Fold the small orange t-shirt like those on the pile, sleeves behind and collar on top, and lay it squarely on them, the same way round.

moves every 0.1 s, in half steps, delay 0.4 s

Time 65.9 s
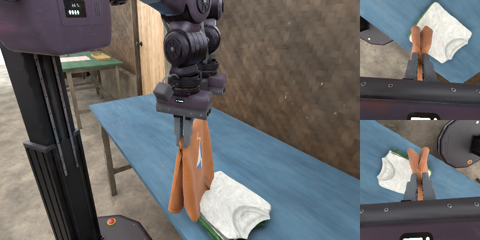C526 R503571361500600500407500537008e454473315 L518571398500600500593500463008e517469465

hold
hold
hold
hold
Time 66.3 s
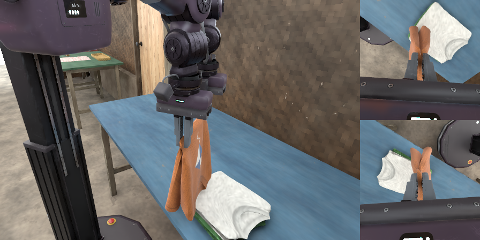C526 R503571361500600500407500537008e454473315 L518571398500600500593500463008e517469465

hold
hold
hold
hold
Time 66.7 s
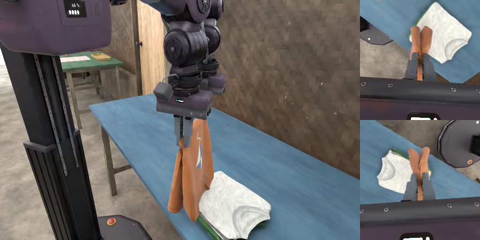C526 R503571361500600500407500537008e454473315 L518571398500600500593500463008e517469465

hold
hold
hold
hold
hold
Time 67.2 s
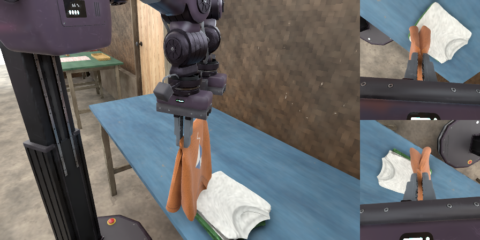C526 R503571361500600500407500537008e454473315 L518571398500600500593500463008e517469465

R500498500 L502498499
R504498498499502498500 L507498496499502498500
R508500493498504496500 L512500493498504496500
R511500492498506496500 L516500491498506496500
R513498491498506496500 L519498489498506496500
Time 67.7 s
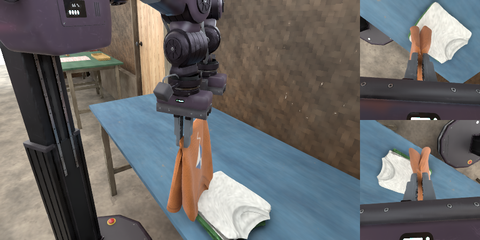C526 R503571361500600500407500537008e454473315 L518571398500600500593500463008e517469465

R516498491497506495500 L523498488497506495500
R519498489498508492500 L528498485498508492500
R521498488498508492500 L532498483498508492500
R524498485496510493500 L537498480496510493500
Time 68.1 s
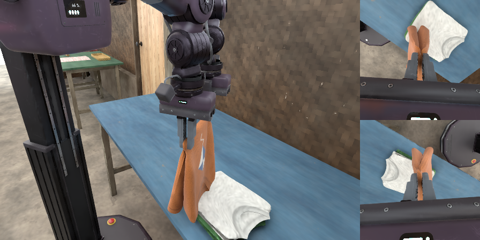C526 R505571360501600499408502540008e454473315 L521571396502600499592498461008e516469464

R525498484496510493500 L539498476495510491500
R527498483495510491500 L540498478495510491500
R528500485495510491500 L540498478495510491500
R526500486493512492500 L539498476493512492500e496500480
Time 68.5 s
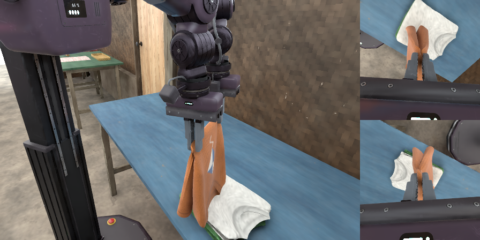C526 R511571357507600497411507545008e454474315 L528571392507600497589492455008e516469461

R526498486493512492500 L538498477493512492500
R528498485495510491500 L539498479495510491500
R526500486496510493500 L539500479495510491500
R527500483494510494500e517500518 L539500476493510492500
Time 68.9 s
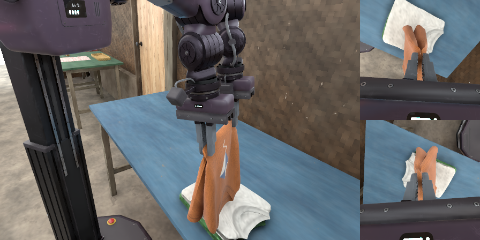C526 R517572353512599493416514552008e455474316 L538571386513599493584485448008e516470458

R528500485493510492500e518498520 L539500476494510494500
R529500486493510492500 L539500476494510494500
R526502486493510492500 L538500477493510492500
R526502486493510492500 L538502477493512492500
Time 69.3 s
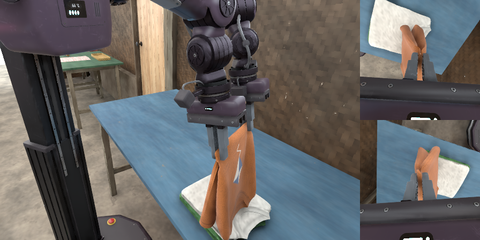C526 R523572350516598488421520557008e457475317 L546571382517598488579479443008e515470455

R528502485494512494500 L538504477493512492500
R528504485494512494500 L538502477493510492500
R527504487493510492500 L539504476493510492500
R527506487493510492500 L539506476493510492500
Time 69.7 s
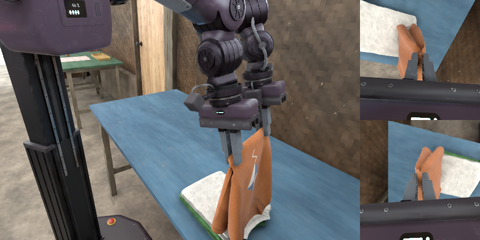C526 R531573346521596481427528563008e460475321 L556572375521596482573472437008e514472451

R526508486493510492500 L535506476493510492500
R526508486494510494500 L533506477493510495500
R523508488494508494500 L531506481493508495500
R520508491493508495500 L527508483494508494500
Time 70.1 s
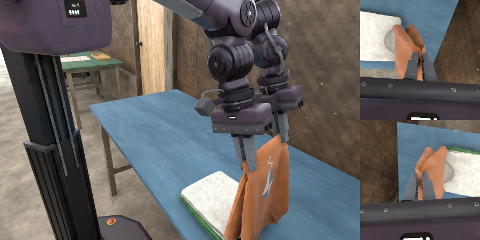C526 R538574342523594476434534567008e463477324 L566573369524594476565466433008e513476447

R516506491494508497500 L523508488495508496500
R513504495496506497500 L518506488495506496500
R511504494498504496500 L516504491496504497500
R509504495498504496500 L509502495496504497500
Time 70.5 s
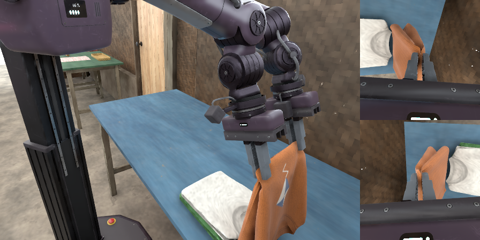C526 R544576339526592470441540570008e466480329 L574576364526592470559460430008e511482442

R505502497 L504502495
R500500500 L501500502
R498500501499500498500
hold
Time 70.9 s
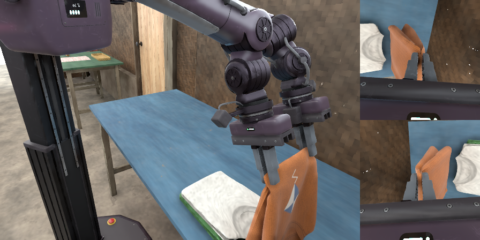C526 R547578337526590466445543571008e468482333 L579577361526590466555457428008e508487436

hold
hold
hold
L492496507
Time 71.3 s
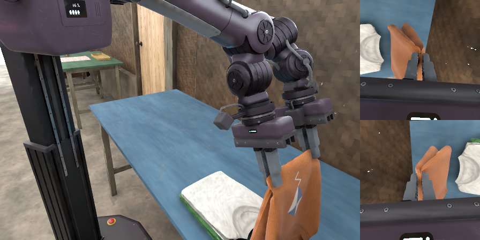C526 R548578337527590465446544572008e468483334 L580578360526590465554456428008e507490434

L491496509
hold
hold
hold
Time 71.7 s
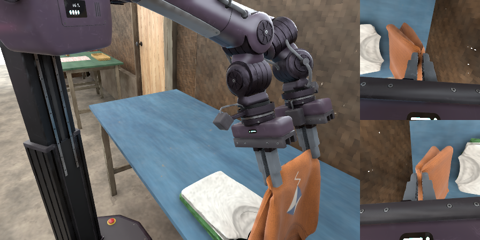C526 R548579337527590465446544572008e468483334 L580578360527590465554456428008e507490434

hold
hold
hold
hold
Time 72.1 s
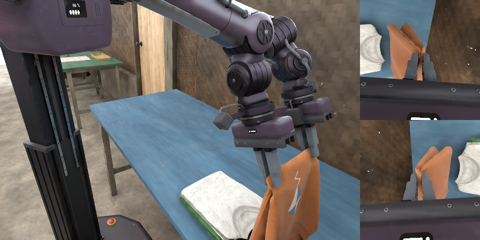C526 R548579337527590465446544572008e468483334 L580578361527590465554456429008e508489436

hold
hold
hold
hold
R496502502 L494502506
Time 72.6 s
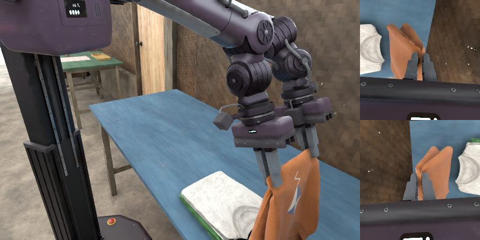C526 R548579337527590465446544572008e468483333 L580578361527590465554456429008e508489436

R496508505 L493510508
R494514506 L491516509
R492516507 L491516512
R490516510 L489516513
R488518516 L485518518e501522511
R482518521 L479518525
R478516526e508506514 L476516531
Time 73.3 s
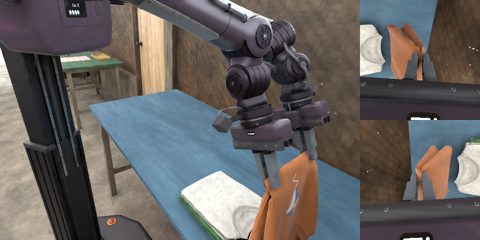C526 R548581337527590465446544572008e468485334 L579580361526590465555456428008e508490436

R479510528e505504513 L478508530
R477506529 L476506531
R476506527497500499500 L475504530499500498500
R474508528 L472508529499500498500
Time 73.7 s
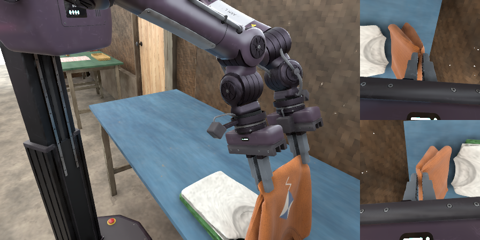C526 R546585340527590465446544572008e469487334 L577585364527590465555456428008e510492441

R476506527 L479504528497500499500
R478508526499500498500 L479508528497502499500
R479510528496500497500 L479512528
R478512526 L478514526496500497500
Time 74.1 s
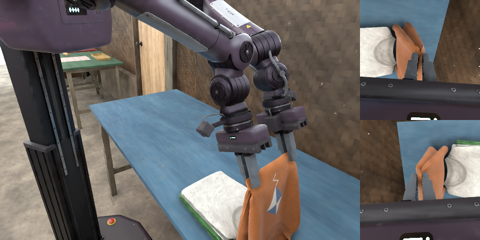C526 R541588346527590465446545571008e469487335 L572587371527590465554456429008e514489450

R478514523497500499500 L478514526
R478518523496500497500 L479516525498500496500
R479518525 L479518525496500497500
R480518522498502496500 L479520525
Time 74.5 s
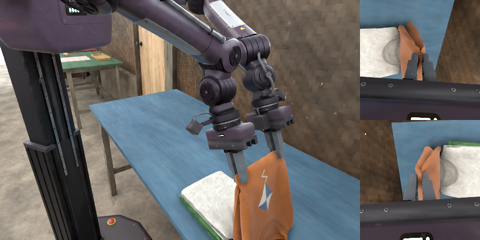C526 R537590352528589463446546570008e469489336 L568589376528589463553454429008e516488459

R480518522e508514523 L481518524497500499500
R480518522496500497500 L480518522498500496500
R482518521 L480518522498500496500
R479520520497500499500 L482518521
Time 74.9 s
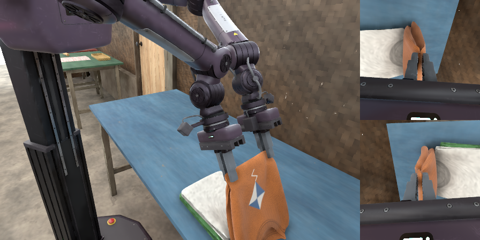C526 R533594358529588461446548569008e470492339 L564593382530587461553451431008e517490466

R479520520 L482522521497500499500
R481520519499500498500 L481522519496500497500
R482522521498500496500 L481520519e495524521
R482522521 L482520521499500498500
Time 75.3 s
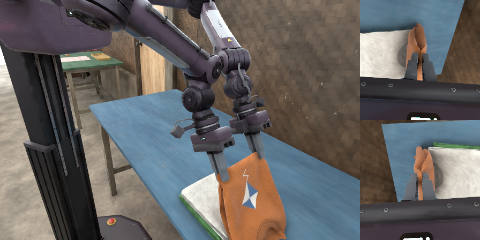C526 R529598363530586459448551569008e471495343 L560598387531586460552449431008e517492472

R483520519497500499500 L484522520
R484520516497500499500 L485520515496500497500
R486518512499500498500 L484518513
R488514511 L488514511
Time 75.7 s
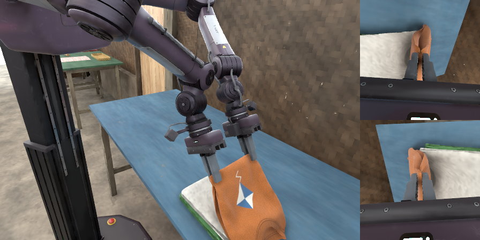C526 R525603367531585458449552568008e471499346 L556603391532585458552447432008e516495477

R489510508499500498500 L490510508
R493506504 L494506506
R496504500 L495502503
hold
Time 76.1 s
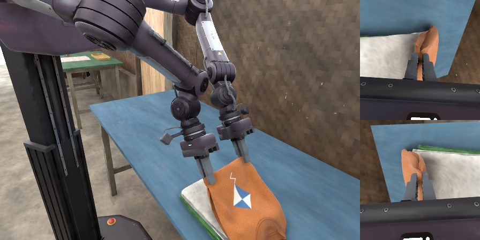C526 R523608371532584457449554567008e471503350 L553608395533584457551446433008e516498480

L497498499
hold
hold
hold
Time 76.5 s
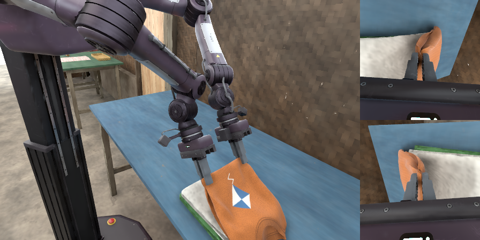C526 R522610372533584456449554567008e471505351 L552610397533584457551446433008e515499481

L499498498
R496498497 L502498495
L499498494
R496498497
hold
L497498499
hold
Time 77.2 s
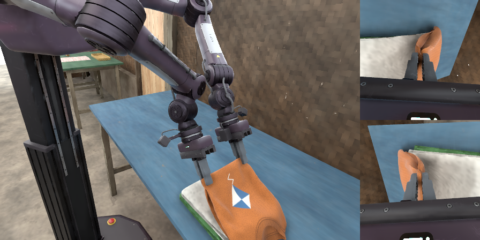C526 R521610372532584456449554567008e471505351 L553610397533584457551446433008e515500481

R496498500 L496498502
R493500504 L493500504499502498500
R490504508 L490502508
R488506511499500498500 L489504513
R485506515 L486508517499500498500
